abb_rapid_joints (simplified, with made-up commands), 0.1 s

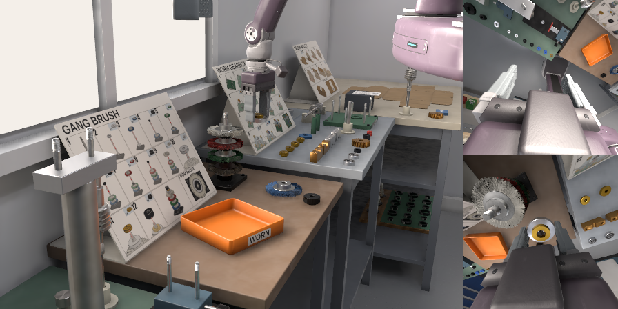R joints 36 58 27 68 0 27 -3, 429 -453 193, 0 0 -100, -55 -84 0, 55. L joints 18 29 -1 96 0 55 -18, 467 318 489, 0 0 -100, 0 -100 0, 94. Torso joints 895. Base. Camera 357 935 497, 10 -95 -29, -99 -11 1
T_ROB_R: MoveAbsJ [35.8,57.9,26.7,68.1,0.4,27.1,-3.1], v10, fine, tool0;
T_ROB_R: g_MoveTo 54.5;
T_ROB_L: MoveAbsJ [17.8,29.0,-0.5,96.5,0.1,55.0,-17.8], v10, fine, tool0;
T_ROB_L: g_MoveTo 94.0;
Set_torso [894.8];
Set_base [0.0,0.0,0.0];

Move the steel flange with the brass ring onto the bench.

T_ROB_R: MoveAbsJ [36.9,60.0,27.2,67.1,0.4,25.6,-2.6], v150, fine, tool0;
T_ROB_R: g_MoveTo 44.6;
T_ROB_L: MoveAbsJ [17.8,28.9,-0.5,96.6,0.0,55.0,-17.8], v10, fine, tool0;
